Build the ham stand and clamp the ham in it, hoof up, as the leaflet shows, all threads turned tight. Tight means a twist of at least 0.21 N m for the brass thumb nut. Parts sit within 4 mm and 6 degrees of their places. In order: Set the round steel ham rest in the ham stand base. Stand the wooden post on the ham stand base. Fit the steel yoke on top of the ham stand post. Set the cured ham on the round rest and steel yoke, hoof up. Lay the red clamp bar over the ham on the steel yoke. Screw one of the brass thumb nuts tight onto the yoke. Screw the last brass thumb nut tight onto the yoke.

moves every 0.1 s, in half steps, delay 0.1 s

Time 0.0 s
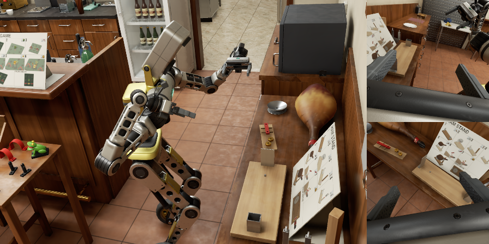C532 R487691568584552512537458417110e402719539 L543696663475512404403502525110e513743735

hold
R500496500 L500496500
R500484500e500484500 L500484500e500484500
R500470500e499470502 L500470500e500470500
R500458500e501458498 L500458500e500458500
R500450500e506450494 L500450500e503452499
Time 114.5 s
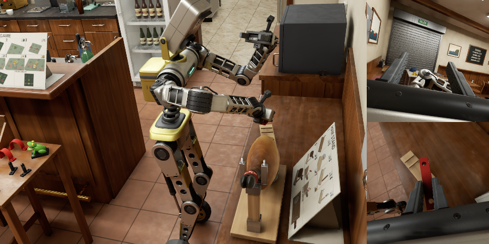C532 R572728606542569559582500442017e496658535 L553627602450460423416499555070e556707680

R477438408499522502500e406514462
R477438408499524502500e409522469
R477436408500524500500e415524477
R476436410500522500500e422526484
R476438407499524502500e428520490
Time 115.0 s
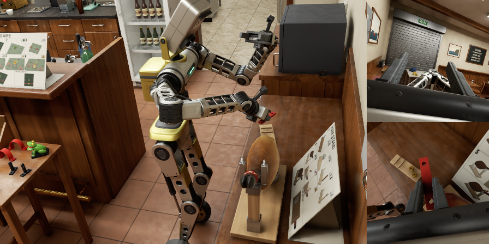C532 R566710581554569549567501426017e471661526 L553627602450461423416499555070e556707680

R474438406499524502500e437516496
R473436408500524500500e446516499
R472436409500524500500e452516501
R472436409498522499500
R472436409498522499500
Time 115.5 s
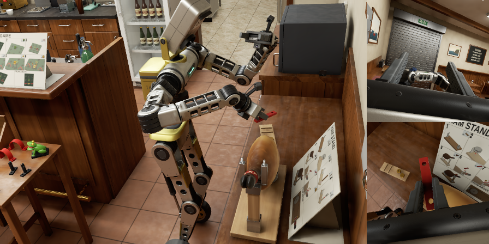C532 R559693556563569536549501413017e454666524 L553627602450461423416499555070e556707680

R470438408499524502500
R469436410499524502500
R467436409500524500500
R467436409500524500500
R467436409500524500500
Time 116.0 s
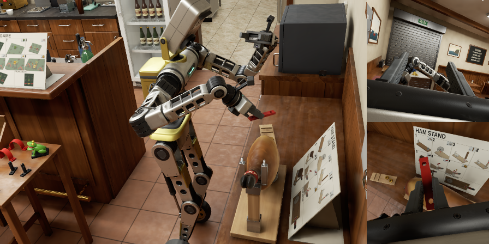C532 R551677534568569523531501405017e448669525 L553627602450460423416499555070e556707680

R468436412500524500500
R466438410500524500500
R467444406499526502500e507472504
R467458406499528502500e504474505
R470500420498532499500
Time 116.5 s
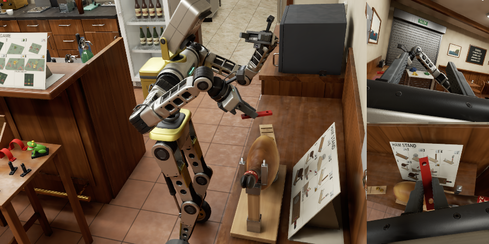C532 R541659506572570505506502400017e449664525 L553627602450460423416499555070e556707680

R478550437498534499500
R488588462500532500500
R496604483500526500500
R499600494500522500500
R498588499500516500500
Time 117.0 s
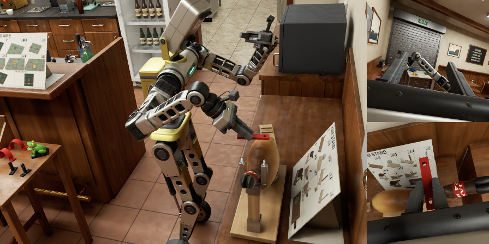C532 R537673492570569485477501403017e442674525 L553627602450461423416499555070e556707680

R500564500500510500500
R500540500
R499518502
hold
hold
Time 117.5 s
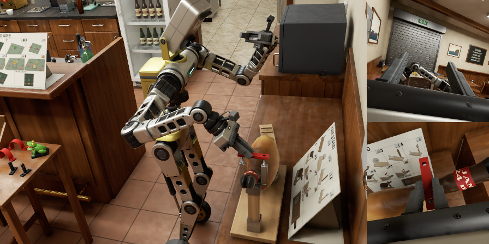C532 R536688492569569479469501405017e437681527 L553627602450461423416499555070e556707680

hold
R501500498
R501502498502500501500
R500506500
R500508500
R500510500
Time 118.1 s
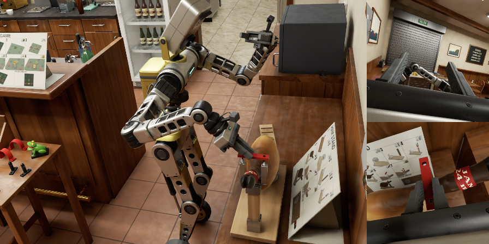C532 R537689491568570479469502405017e438681527 L553627602450460423416499555070e556707680

R500510500
R500510500
R500510500
R500510500
R500510500
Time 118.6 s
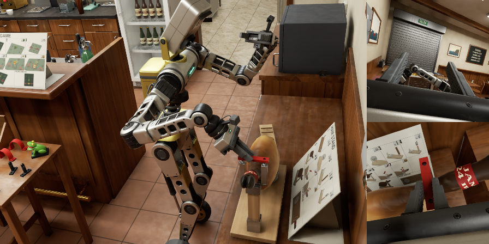C532 R537692491568570479469502405017e437681527 L553627602450460423416499555070e556707680

R500510500
R500510500
R499510502
R499510502
R500508500
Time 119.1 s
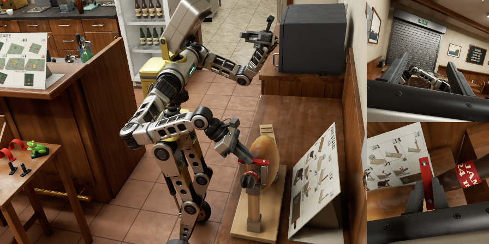C532 R536695492568570479469502405017e436682527 L553627602450460423416499555070e556707680

R500506500
hold
hold
R500502500501500503510
hold
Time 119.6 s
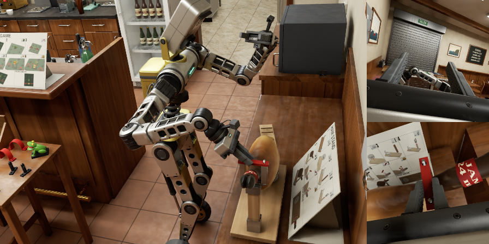C532 R536696492568570479469502405017e436683527 L553627602450460423416499555070e556707680

R502500501500500500500
hold
R498498499
R492492502
R482482505e495516504
R469468511
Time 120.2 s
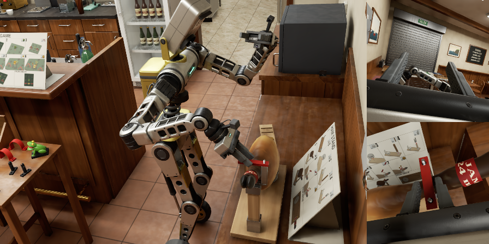C532 R536695492568570479469502405027e436683527 L553627602450460423416499555070e556707680

R461458513
R465464511
R477476507
R489490503
hold
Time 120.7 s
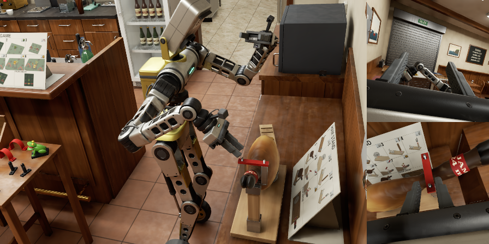C532 R528687494568570479469502405027e434687529 L553627602450460423416499555070e556707680

hold
R501490503499496502521
R500480507498492503500
R502482523494484506500
R507490542492476509500
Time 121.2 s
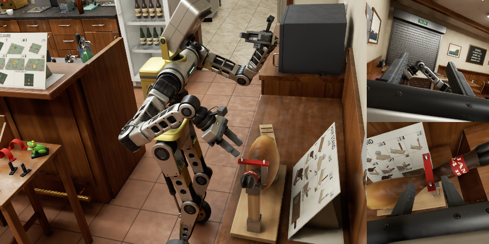C532 R527684495568571481472501404048e434686528 L553627602450460423416499555070e556707680

R510512567491470511500
R510534589490468512500
R512544597490466512500e493514503
R512544597490464512500e502512501
R512546597490466512500
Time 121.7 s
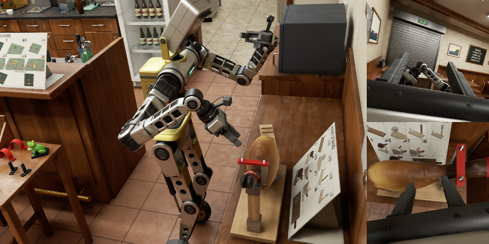C532 R529689514564576492499490401048e434686528 L552627602450461423416499555070e556707680

R511544599490466512500
R512546597490466512500
R515544597490464512500
R517544593490464512500
R518544592490466512500
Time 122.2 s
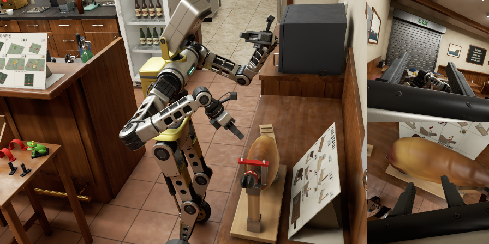C532 R532701541556583503533481407048e436683527 L553627602450460423416499555070e556707680

R522546589490466512500
R525546589490466512500
R529546586492466514500
R532546584490466512500
R536548582490466512500
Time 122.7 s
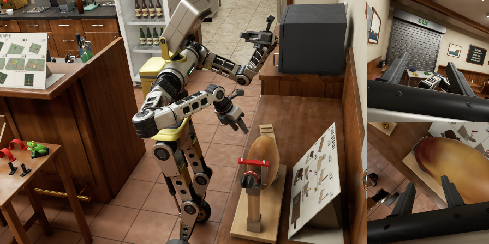C532 R538714565543590510563478425048e452668524 L553627602450460423416499555070e556707680

R539548581490466512500
R541546578490466512500e623456530
R544546577490466512500e624464543
R548548575490466512500
R550548574491466511500
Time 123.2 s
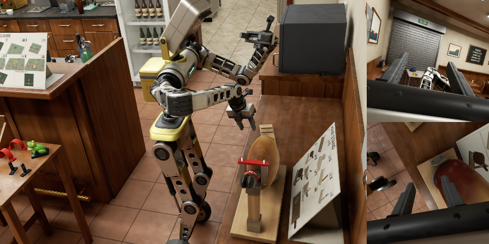C532 R548727587528595512585481451048e485655531 L553627602450460423416499555070e556707680

R551548572491466511500
R552548571488466511500
R555548570488466511500
R555548570491466511500
R554550569491466511500
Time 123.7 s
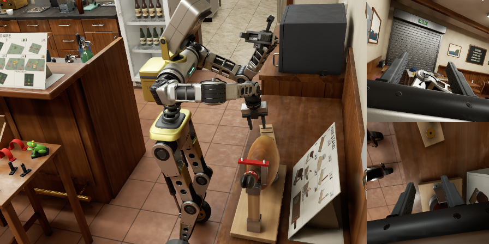C532 R562740607513599508598488483048e514659550 L553627602450460423416499555070e556707680

R552554568490466512500e566542594
R546566562491470511500
R539580551493476507500
R528586531495484504500
R517580515496490502500
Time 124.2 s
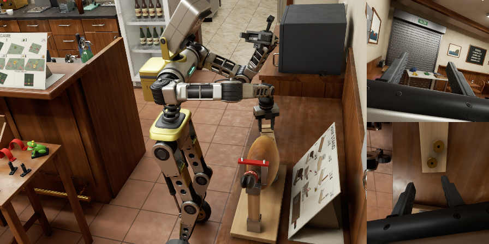C532 R575757625501600502599499512048e531673575 L553627602450460423416499555070e556707680

R507560504
R502536501
R501516498
hold
hold
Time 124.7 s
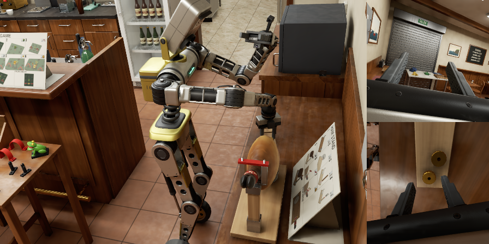C532 R577771627499600500599501517048e532683582 L553627602450460423416499555070e556707680

R500500500
R500502500
R503508499
R503516499499500497500
R503528499
R500538500
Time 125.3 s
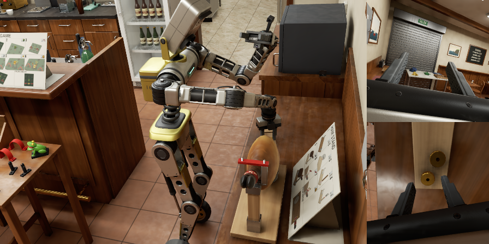C532 R577774627501600500599499517048e532684582 L553627602450460423416499555070e556707680

R500532500
R500522500
hold
R500504500
hold
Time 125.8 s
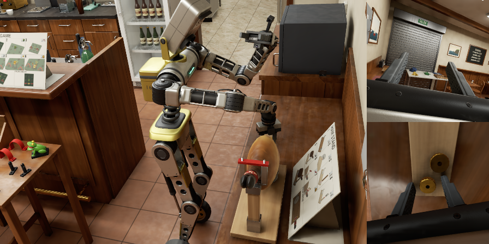C532 R577780627501600500599499517048e532689584 L553627602450460423416499555070e556707680

R500500500500500500460
R500500500500500500460
R500500500500500500464
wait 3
R500488500
R500472500
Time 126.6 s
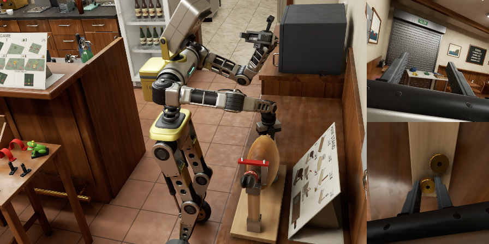C532 R577780627501600500599499517025e532689584 L553627602450460423416499555070e556707680

R500446500
R496426495
R480420476500498500500
R461426452e479434432
R446436435501496503500e468434423
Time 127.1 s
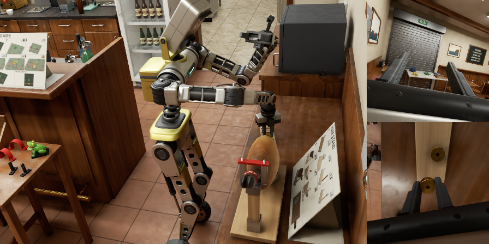C532 R576765625501600500598499517025e531678577 L553627602450460423416499555070e556707680

R438448426
R435454424
R436454422500498500500
R436452422500496500500
R436452422
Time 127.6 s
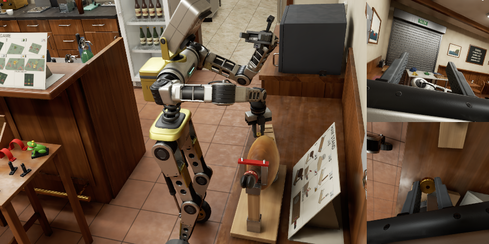C532 R560750606501600500598499520025e519664555 L553627602450460423416499555070e556707680

R438454421499498502500
R441454421e410474436
R445450418501496503500e406476446
R448448418
R453448414499498502500
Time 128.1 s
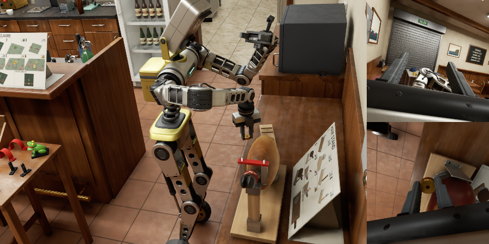C532 R544737584501600501597499522025e496656536 L553627602450460423416499555070e556707680

R456448411500498500500
R462446410500496500500
R467446409
R473444408499498502500
R477444408499498502500
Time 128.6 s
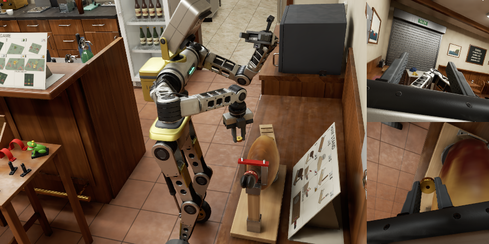C532 R534722561502600501597498525025e470659526 L553627602450461423416499555070e556707680

R481442406499498502500e454508497
R487442404499496502500e465502499
R491442405e478498501
R494442404499498502500
R496442405
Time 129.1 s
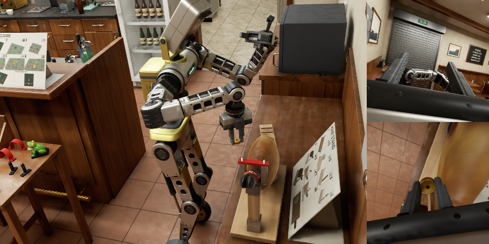C532 R529706536501600501596498527025e458661525 L553627602450460423416499555070e556707680

R497442406500498500500
R498440405500496500500
R498440405
R500440406497498501500
R498448409497498501500e544462513
